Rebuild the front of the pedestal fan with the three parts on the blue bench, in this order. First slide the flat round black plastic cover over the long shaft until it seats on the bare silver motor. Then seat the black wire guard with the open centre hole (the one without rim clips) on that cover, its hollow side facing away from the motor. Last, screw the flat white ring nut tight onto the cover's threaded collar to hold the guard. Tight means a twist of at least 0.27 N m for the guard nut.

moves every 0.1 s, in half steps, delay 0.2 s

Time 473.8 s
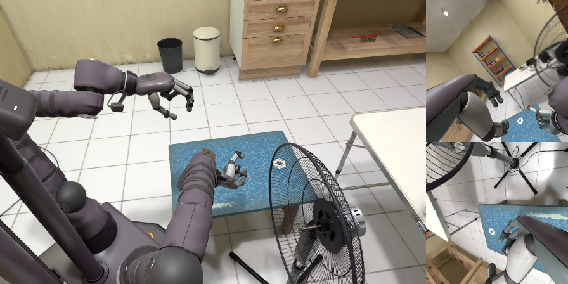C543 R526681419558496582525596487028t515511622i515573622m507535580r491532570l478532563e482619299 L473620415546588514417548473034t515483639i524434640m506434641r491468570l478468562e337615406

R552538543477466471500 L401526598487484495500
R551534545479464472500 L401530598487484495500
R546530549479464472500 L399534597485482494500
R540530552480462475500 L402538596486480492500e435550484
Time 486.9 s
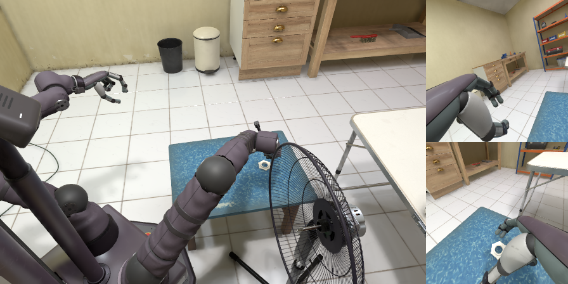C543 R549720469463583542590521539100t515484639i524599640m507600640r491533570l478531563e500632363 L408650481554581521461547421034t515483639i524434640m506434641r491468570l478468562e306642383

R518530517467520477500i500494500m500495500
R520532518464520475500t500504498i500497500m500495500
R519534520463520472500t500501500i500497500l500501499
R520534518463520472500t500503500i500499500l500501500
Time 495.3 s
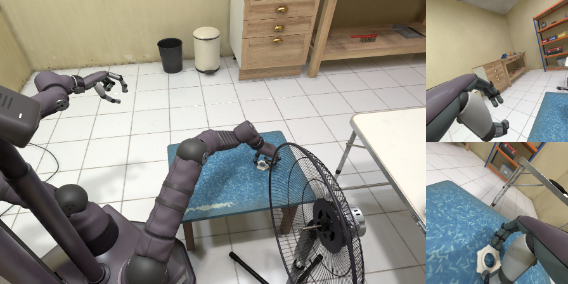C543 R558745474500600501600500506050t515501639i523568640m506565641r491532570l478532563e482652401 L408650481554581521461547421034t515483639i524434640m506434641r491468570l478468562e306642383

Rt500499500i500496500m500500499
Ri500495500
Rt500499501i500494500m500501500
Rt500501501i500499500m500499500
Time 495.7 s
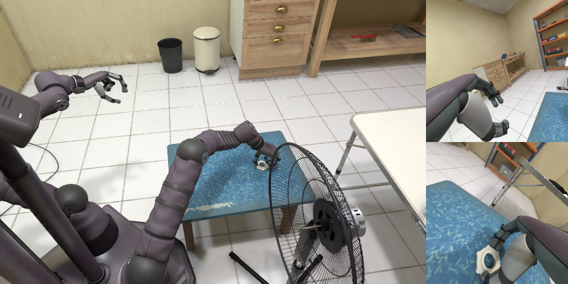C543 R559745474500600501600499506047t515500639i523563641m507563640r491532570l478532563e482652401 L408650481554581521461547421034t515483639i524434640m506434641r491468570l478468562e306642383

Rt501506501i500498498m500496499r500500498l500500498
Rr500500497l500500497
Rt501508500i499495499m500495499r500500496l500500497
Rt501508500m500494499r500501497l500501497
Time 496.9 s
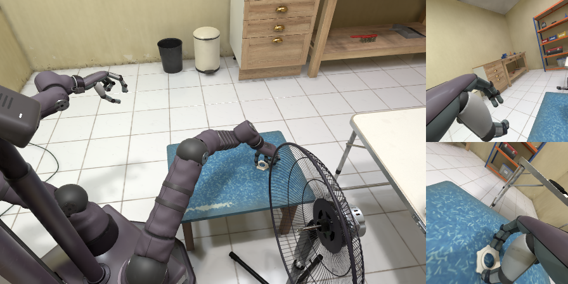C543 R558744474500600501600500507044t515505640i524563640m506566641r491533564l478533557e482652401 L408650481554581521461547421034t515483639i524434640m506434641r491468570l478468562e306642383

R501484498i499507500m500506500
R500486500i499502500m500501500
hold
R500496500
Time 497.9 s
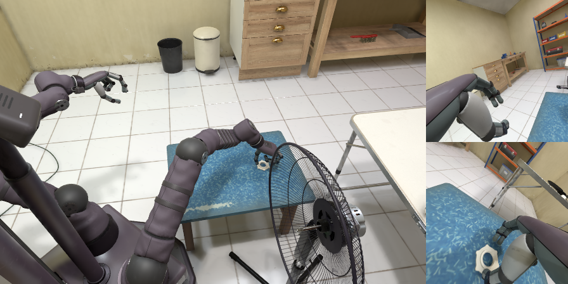C543 R558742474501600501600499507060t515504640i523580641m506579640r491532570l478532562e482651400 L408650481554581521461547421034t515483639i524434640m506434641r491468570l478468562e306642383

Rt500479497i493520499m501473452
Rm501488470
Ri498504499
Rm500499493
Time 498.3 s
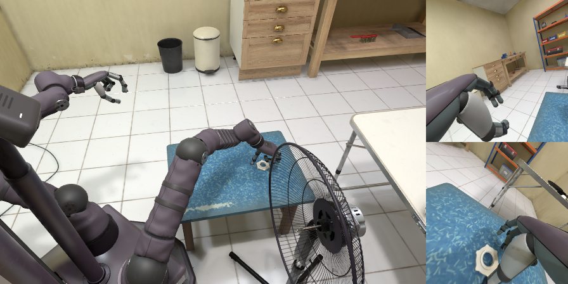C543 R558742474501600501600499507079t515478638i516607641m506537590r491532570l478532562e482651400 L408650481554581521461547421034t515483639i524434640m506434641r491468570l478468562e306642383

hold
hold
hold
hold
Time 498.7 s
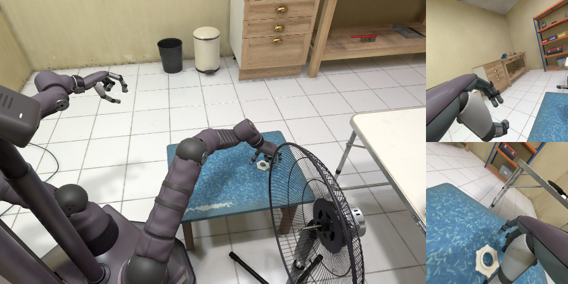C543 R558742474501600501600499507081t515476637i515610641m506535580r491532570l478532562e482651400 L408650481554581521461547421034t515483639i524434640m506434641r491468570l478468562e306642383

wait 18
R497500498500502500500t500506502i500496500
R494504499t500518502i500488500
R490506497i500488500
R490506497t500513500i500488500
Rt501509498i500488500
R497502498t501511491i500488497
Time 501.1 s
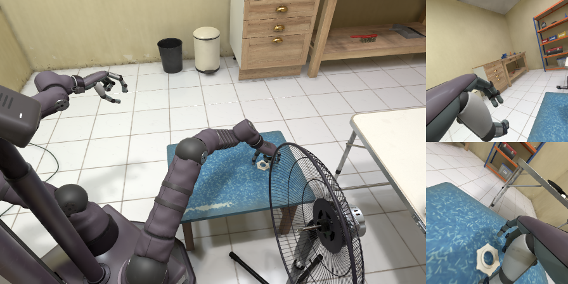C543 R558743474501600500600499506060t515491640i515599641m506535580r491532570l478532562e481651400 L408650481554581521461547421034t515483639i524434640m506434641r491468570l478468562e306642383

Rt500511486i500488491
Rt500509486i500486483
Rt500503499i500494495m500500499
Rt500504501i501493496m500500497r500501498l500501498
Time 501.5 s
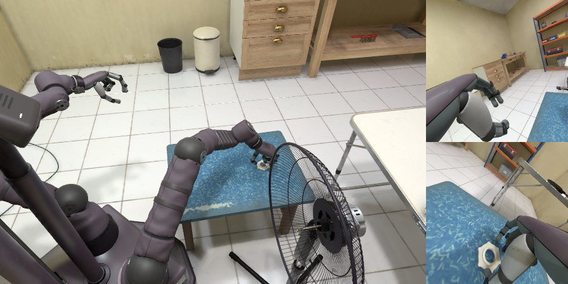C543 R557743474501600500600499506038t516506631i515582636m506535580r491532570l478532562e481650400 L408650481554581521461547421034t515483639i524434640m506434641r491468570l478468562e306642383

Rt500502497i500501500m501500500r500501500l500500501
Rt500504497i500497498m500500499r500500499l500500499
Rt500506498i500495499m500500496r500501497l500501497
Rt499499498i499499496m500500501r500500501l500500501
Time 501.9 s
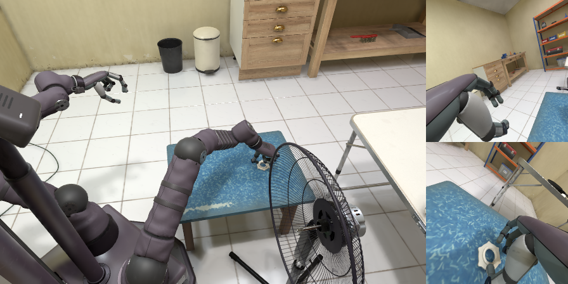C543 R557743474501600500600499506027t516511626i516572627m506535578r491533569l478532561e481650400 L408650481554581521461547421034t515483639i524434640m506434641r491468570l478468562e306642383

Rt500499499i500501500m500500502r500500501l500500501
Rt500502498i500499499m500500499r500500499l500500499
Rt500498499i500502498m500500501r500499501l500500501
hold
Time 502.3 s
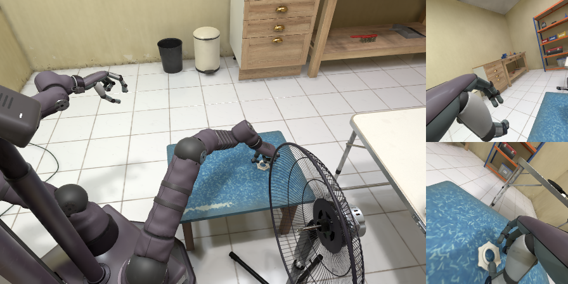C543 R557743474501600500600499506025t515513623i515571625m507535579r491533569l478532562e481650400 L408650481554581521461547421034t515483639i524434640m506434641r491468570l478468562e306642383

hold
hold
hold
hold
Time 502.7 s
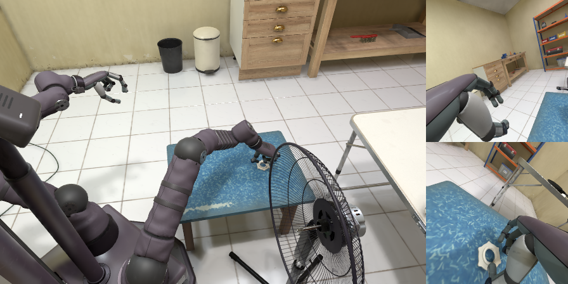C543 R557743474501600500600499506028t515511622i515573623m507535580r491532570l478532563e481650400 L408650481554581521461547421034t515483639i524434640m506434641r491468570l478468562e306642383

R500500500499500502500
R500504500
R500510500
R498514499
R498514499
R499514497
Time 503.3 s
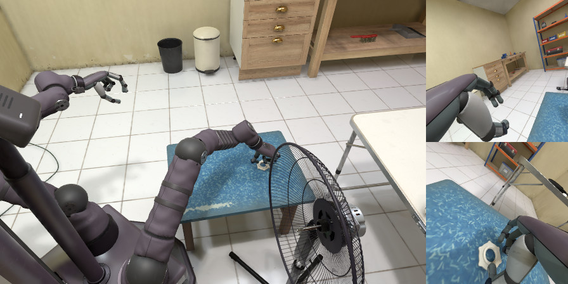C543 R557745474500600500600500506028t515511622i515573623m507535580r491532570l478532563e481651401 L408650481554581521461547421034t515483639i524434640m506434641r491468570l478468562e306642383

R501512498
R501512498
R501510498
R500510500
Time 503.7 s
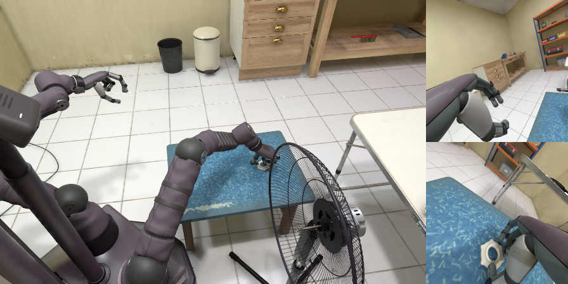C543 R557747474500600500600500506028t515511622i515573623m507535580r491532570l478532563e481652401 L408650481554581521461547421034t515483639i524434640m506434641r491468570l478468562e306642383

R498510499
R498508499
R501498498
R501498498
hold
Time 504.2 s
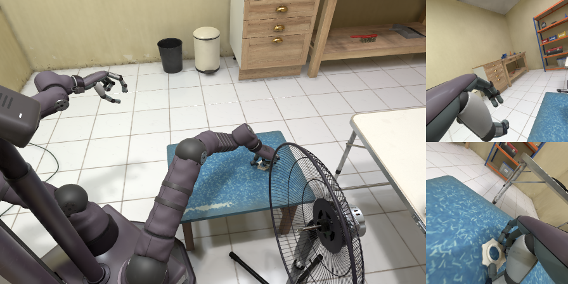C543 R557748474500600500600500506028t515511622i515573623m507535580r491532570l478532563e481653402 L408650481555581521461547421034t515483639i524434640m506434641r491468570l478468562e306642383

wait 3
Rt500505500i500495500
hold
Rt500505500i500495500
R498498499t500504500i500495500
Ri500495500
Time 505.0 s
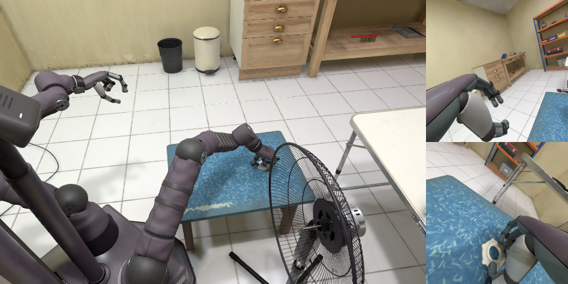C543 R557748474500600500600500506022t515515622i515569623m507535580r491532570l478532563e481653402 L408650481554581521461547421034t515483639i524434640m506434641r491468570l478468562e306642383

Rt500501500i500499500
Rt500499500i500498499m500500499r500501499l500500499
R501502498t501501499i501497498m500500496r500501497l500500497
Rr500500496
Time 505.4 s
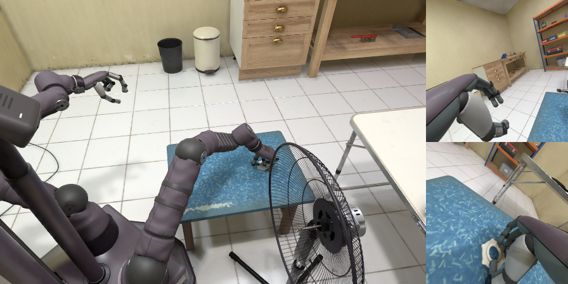C543 R556748474500600500600500506018t515517622i515566623m507535580r491532570l478532563e481653402 L408650481554581521461547421034t515483639i524434640m506434641r491468570l478468562e306642383

Rt500504499i500496499m500500496r500500496l500500497
Rm500500496r500501496l500501497
Rm500500496r500501496l500501497
Rt500503500i501496499m500500496r500501497l500501497
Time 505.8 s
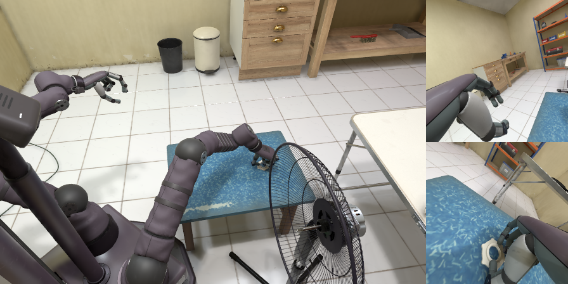C543 R557748474500600500600500506018t515517622i515566622m507535575r491532565l478532559e481653402 L408650481554581521461547421034t515483639i524434640m506434641r491468570l478468562e306642383

Rm500500496r500501497l500501497
hold
Rt500503499m500501498r500502498l499501498
hold
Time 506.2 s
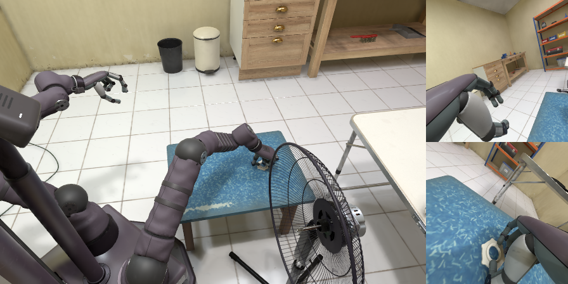C543 R557748474500600500600500506018t515517622i516566622m507535569r491534561l478534555e481653402 L408650481554581521461547421034t515483639i524434640m506434641r491468570l478468562e306642383

hold
R500494500
R498488499
R500482500
R501476498
R501474498
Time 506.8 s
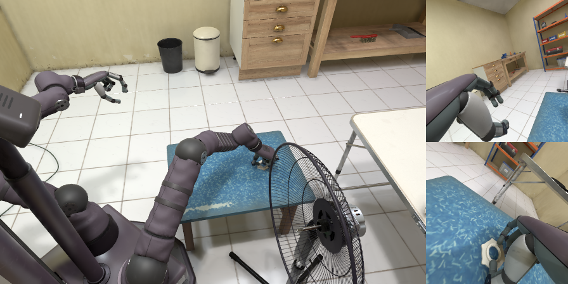C543 R557748474500600500600500506019t515517622i516566623m507536568r491536559l477534553e481653402 L408651481554581521461547421034t515483639i524434640m506434641r491468570l478468562e306642383

R501474498
hold
hold
hold
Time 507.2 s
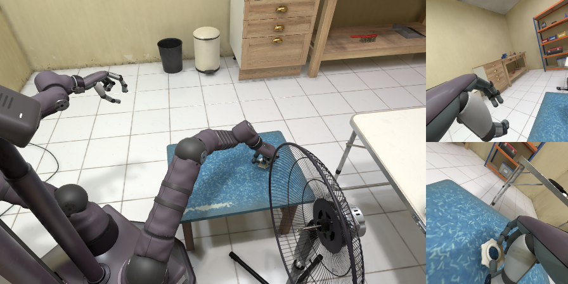C543 R557744474500600500600500506019t515517622i516566623m507536568r491536559l477534553e481651401 L408650481554581521461547421034t515483639i524434640m506434641r491468570l478468562e306642383

hold
R498480499499500502500
R497466496502500505500
R491464488506498515500
R481474480513496526500
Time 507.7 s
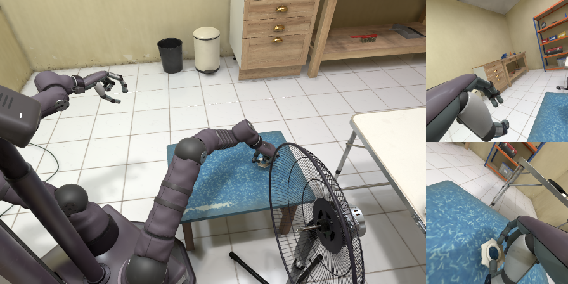C543 R557743474500600500600500506019t515517622i516566623m507536568r491536559l477534553e481651400 L408650481554581521461547421034t515483639i524434640m506434641r491468570l478468562e306642383

R474480474520492534500
R466476471525490537500
R460468473530490537500
R456458475532490537500
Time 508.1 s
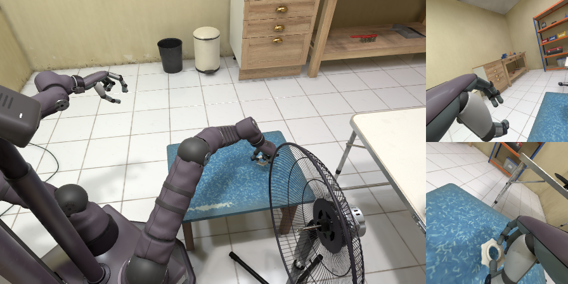C543 R554738472488599505599511508019t515517622i516566623m507536568r491536559l477534553e485645394 L408650481555581521461547421034t515483639i524434640m506434641r491468570l478468562e306642383

R455448477536488534500
R454436479540488531500
R453424478543488526500
R453414478545490523500
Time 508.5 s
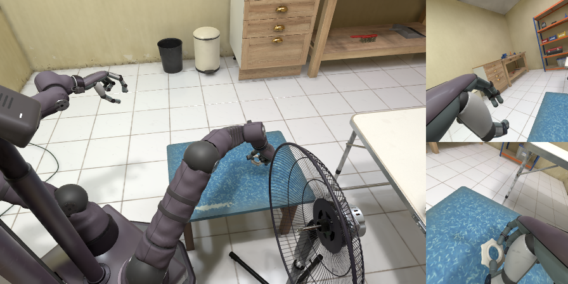C543 R546732469468593520594529517019t515517622i516566623m507536568r491536559l477534553e491637380 L408650481555581521461547421034t515483639i524434640m506434641r491468570l478468562e306642383

R452404475547490518500
R454396476549492514500
R455386475551494508500
R454380476551498503500
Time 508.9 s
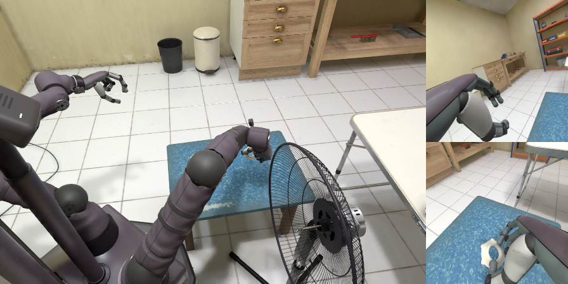C543 R537719466454580539588535531019t515517622i516566623m507536568r491536559l477534553e495629363 L408650481555581521461547421034t515483639i524434640m506434641r491468570l478468562e306642383

R455374477549500498500
R457372478549504495500
R461370476548508492500
R464374475546512492500
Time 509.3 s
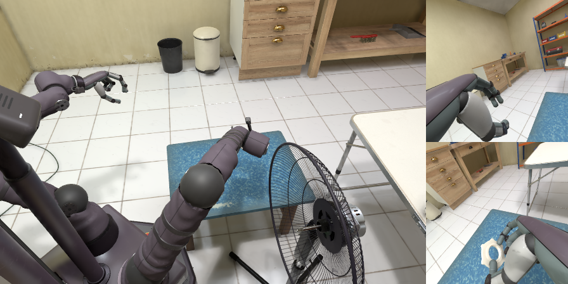C543 R530699464451564559587527542019t515517622i516566623m507536568r491536559l477534553e492622345 L408650481554581521461547421034t515483639i524434640m506434641r491468570l478468562e306642383

R471396479539512492500
R479422484529510493500
R485442487522508494500
R488450489516508495500
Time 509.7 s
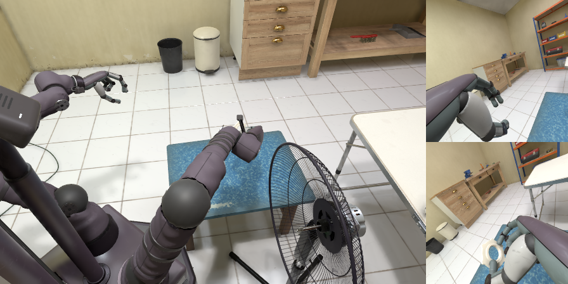C543 R524678461458549576590512542019t515517622i516566623m507536568r491536559l477534553e484617331 L408650481554581521461547421034t515483639i524434640m506434641r491468570l478468562e306642383

R488452489516508495500
R489456487515510497500
R491460488514510496500
R492460486514510496500
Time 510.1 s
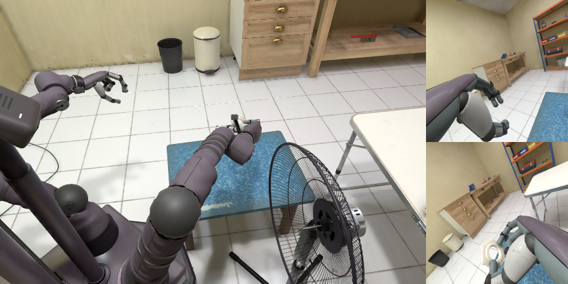C543 R522669459463541583592504539019t515517622i516566623m507536568r491536559l477534553e480616326 L408650481554581521461547421034t515483639i524434640m506434641r491468570l478468562e306642383

R491460488512510495500e495502476
R491460488511510497500
R491460488511510497500
R486448483516512495500
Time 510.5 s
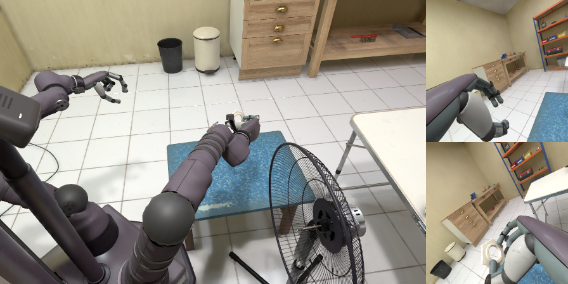C543 R521662457468535588594499534019t515517622i516566623m507536568r491536559l477534553e478616322 L408650481554581521461547421034t515483639i524434640m506434641r491468570l478468562e306642383

R485432469522520494500
R483418456528528495500
R484408443532534495500e489516425
R485410437531538497500
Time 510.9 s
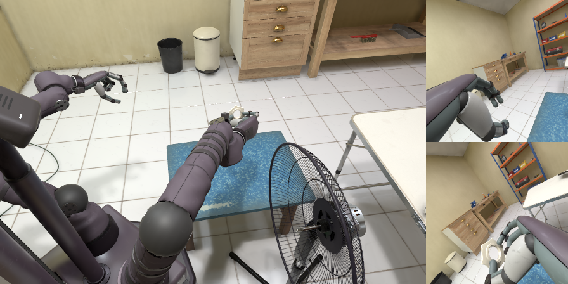C543 R520655455475528593596495527019t515517622i516566623m507536568r491536559l477534553e477616316 L408650481554581521461547421034t515483639i524434640m506434641r491468570l478468562e306642383

R486418430531540499500
R488426424530542501500
R489436418528542504500
R490444412526542508500
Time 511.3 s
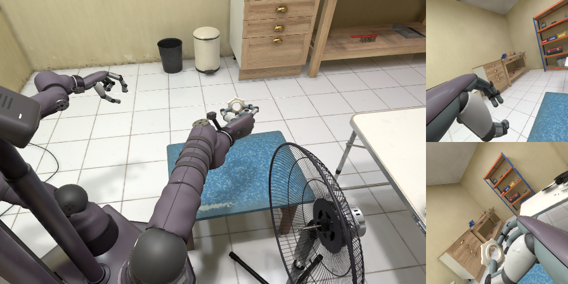C543 R519639446496511599599490505019t515517622i516566623m507536568r491536559l477534553e475619304 L408650481554581521461547421034t515483639i524434640m506434641r491468570l478468562e306642383

R491456406525542509500
R494468400523544513500
R495480394519544515500
R498492389518546517500
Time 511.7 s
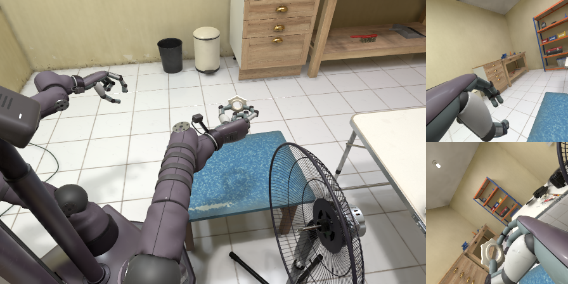C543 R519629431519497598598494480019t515517622i516566623m507536568r491536559l477534553e473622295 L408650481554581521461547421034t515483639i524434640m506434641r491468570l478468562e306642383

R501502384514546520500e490522457
R503512380513546521500
R504522378512544523500
R505528377512544523500
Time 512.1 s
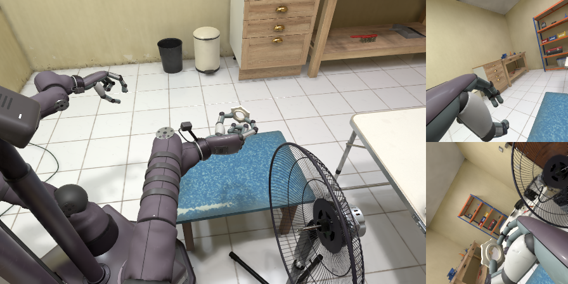C543 R519626413544490589590506456019t515517622i516566623m507536568r491536559l477534553e470626288 L408650481555581521461547421034t515483639i524434640m506434641r491468570l478468562e306642383

R508534376511544525500
R511538375511544525500
R517542376511544525500
R522542375512544523500
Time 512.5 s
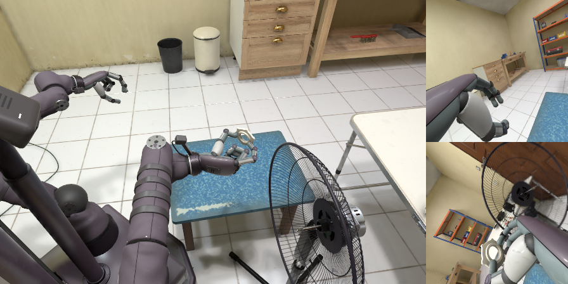C543 R521631392566492575575520437019t515517622i516566623m507536568r491536559l477534553e467630280 L408650481555581521461547421034t515483639i524434640m506434641r491468570l478468562e306642383

R528542376515544522500
R534540374519544520500
R538538375522544517500
R537534374524544514500
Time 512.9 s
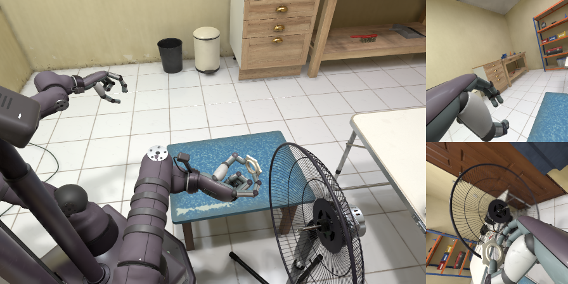C543 R525638371582497557554534423019t515517622i516566623m507536568r491536559l477534553e462635273 L408650481555581521461547421034t515483639i524434640m506434641r491468570l478468562e306642383

R532532374525544509500
R529530379523542508500
R531526396520538505500
R535520421516530504500
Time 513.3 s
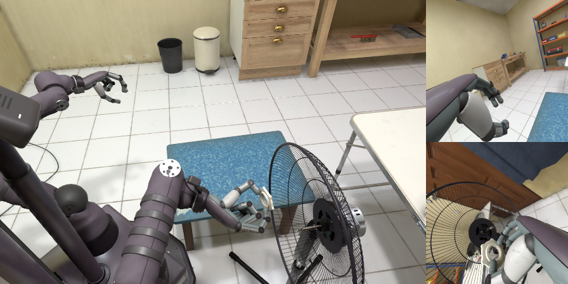C543 R532644349594498535531548418019t515517622i516566623m507536568r491536559l477534553e456641267 L408650481555581521461547421034t515483639i524434640m506434641r491468570l478468562e306642383

R541512456
R539504483
R529502498
hold
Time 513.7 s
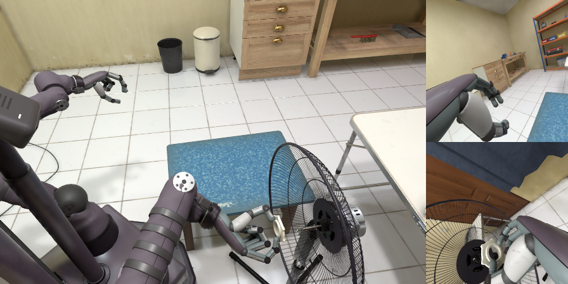C543 R538647334598498518515556419019t515517622i516566623m507536568r491536559l477534553e451643264 L408650481555581521461547421034t515483639i524434640m506434641r491468570l478468562e306642383

hold
hold
hold
hold
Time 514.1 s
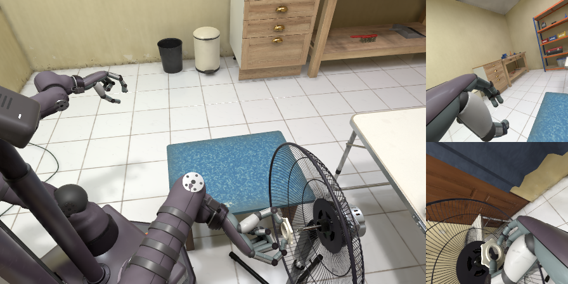C543 R541648333599498516514557419019t515517622i516566623m507536568r491536559l477534553e451642265 L408650481554581521461547421034t515483639i524434640m506434641r491468570l478468562e306642383

R501500503
hold
R501500503
R501500503
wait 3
R507502499497502498500
R516504500490502497500
R524506502482502495500
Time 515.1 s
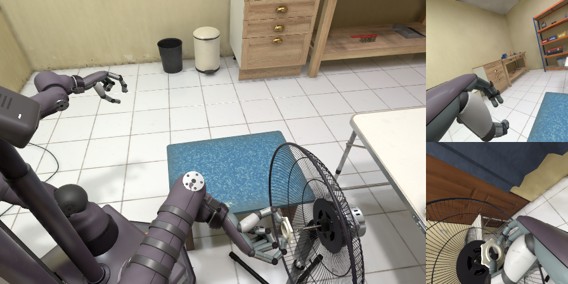C543 R541648334599498516514557419019t515517622i516566623m507536568r491536559l477534553e451641266 L408650481554581521461547421034t515483639i524434640m506434641r491468570l478468562e306642383

R530506503475502495500e512480520
R535504503467502493500e513474526
R538502505463500493500
R540502506458500493500
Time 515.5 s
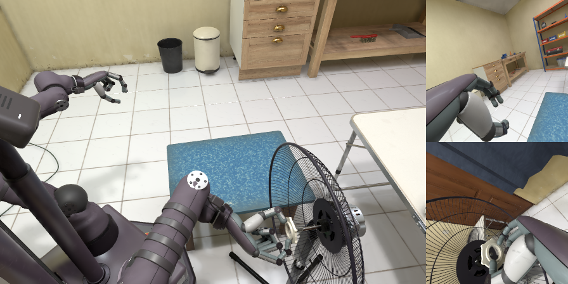C543 R544649334599497516515550415019t515517622i516566623m507536568r491536559l477534553e452639268 L408650481554581521461547421034t515483639i524434640m506434641r491468570l478468562e306642383

R540502506458500493500
R540502506457500492500
R540500506458500493500
R536500506463500493500
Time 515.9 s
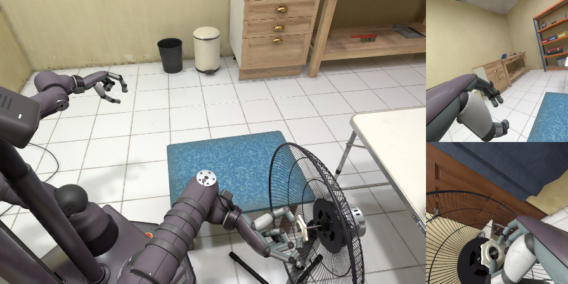C543 R551649335599497516516529406019t515517622i516566623m507536568r491536559l477534553e454634273 L408650481554581521461547421034t515483639i524434640m506434641r491468570l478468562e306642383

R529500505469500494500
R520500505477500496500
R515500502485500498500
hold
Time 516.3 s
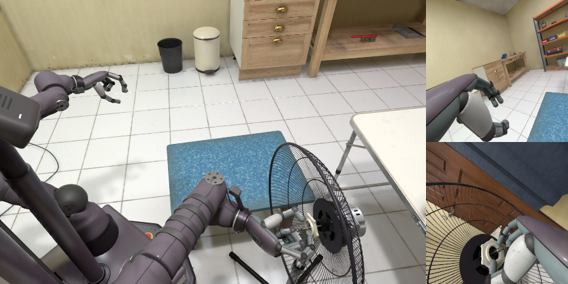C543 R557649336599496517517507402019t515517622i516566623m507536568r491536559l477534553e455629279 L408650481554581521461547421034t515483639i524434640m506434641r491468570l478468562e306642383

hold
hold
hold
R502498501
